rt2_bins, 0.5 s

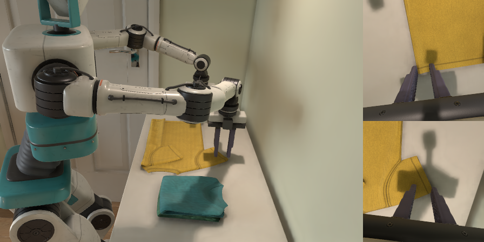R 571 -100 31, 0 0 -100, 93 -37 0, 36. L 593 189 31, 0 0 -100, -93 36 1, 28. Base. Camera 88 -909 630, 32 83 -45, 94 -34 5

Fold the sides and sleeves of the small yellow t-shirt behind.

0 126 130 115 128 128 128 184 126 128 114 128 128 128 199 128 128 128
